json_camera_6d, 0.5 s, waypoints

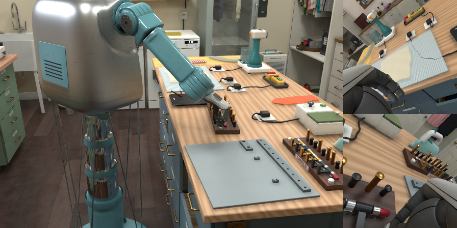R 207 41 1473, 2 92 38, 87 17 -46, 0, tips 15 41 124, 17 52 126, 7 44 66. L -232 -340 1944, 1 93 37, -84 21 -50, 60, tips 15 -9 125, 21 -84 126, 4 -85 125. Base. Camera 632, 0 -93 -37
{"right": {"position": [0.207, 0.041, 1.473], "rotation": [0.496, -0.340, 0.799, 0.868, 0.174, -0.464], "gripper": 0.000, "thumb": [0.015, 0.041, 0.124], "index": [0.017, 0.052, 0.126], "middle": [0.007, 0.044, 0.066]}, "left": {"position": [-0.232, -0.340, 1.944], "rotation": [0.544, 0.309, -0.780, -0.839, 0.209, -0.503], "gripper": 0.060, "thumb": [0.015, -0.009, 0.125], "index": [0.021, -0.084, 0.126], "middle": [0.004, -0.085, 0.125]}, "base": [0.000, 0.000, 0.000]}

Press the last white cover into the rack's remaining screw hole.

{"right": {"position": [0.206, 0.007, 1.461], "rotation": [0.492, -0.327, 0.807, 0.871, 0.181, -0.457], "gripper": 0.027, "thumb": [0.015, 0.012, 0.125], "index": [0.014, 0.080, 0.127], "middle": [0.007, 0.043, 0.072]}, "left": {"position": [-0.230, -0.340, 1.943], "rotation": [0.545, 0.310, -0.779, -0.839, 0.208, -0.503], "gripper": 0.060, "thumb": [0.015, -0.009, 0.125], "index": [0.021, -0.084, 0.126], "middle": [0.004, -0.085, 0.125]}, "base": [0.000, 0.000, 0.000]}
